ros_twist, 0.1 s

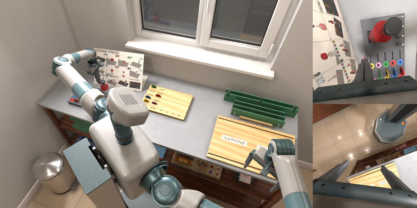R 469 -392 334, 0 0 -100, 0 100 0, 128. L 267 866 115, 0 -1 -100, -85 -52 1, 1. Base. Camera -101 -451 1330, 36 53 -77, 80 -60 -4

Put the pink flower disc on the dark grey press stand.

right_twist: {linear: {x: 0.000, y: 0.000, z: 0.000}, angular: {x: 0.00, y: 0.00, z: 0.00}}
right_gripper: {position: 0.128}
left_twist: {linear: {x: -0.171, y: 0.162, z: 0.004}, angular: {x: 0.00, y: 0.00, z: 0.00}}
left_gripper: {position: 0.000}
cmd_vel: {linear: {x: 0.000, y: 0.000}, angular: {z: 0.00}}
